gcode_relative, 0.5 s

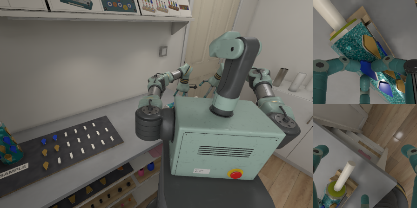R 725 -209 136, 29 24 -93, -71 -59 -38, 138, tips 0 -77 146, 67 38 146, -67 39 147. L 614 10 102, 0 0 -100, -84 -54 0, 21, tips 0 20 131, 15 -8 133, -16 -9 132. Base. Camera -335 196 659, 84 0 -54, 3 -100 5

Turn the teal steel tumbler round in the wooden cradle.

T1 G91 G1 X-22.9 Y31.2 Z6.9 A-1.9 B2.2 C0.0 S138.6
T2 G91 G1 X-12.2 Y19.0 Z20.5 A0.1 B0.1 C2.0 S42.7
T2 M100 (thumb) 0.0 9.0 1.3
T2 M100 (index) 10.4 -7.6 0.2
T2 M100 (middle) -9.1 -6.2 0.4
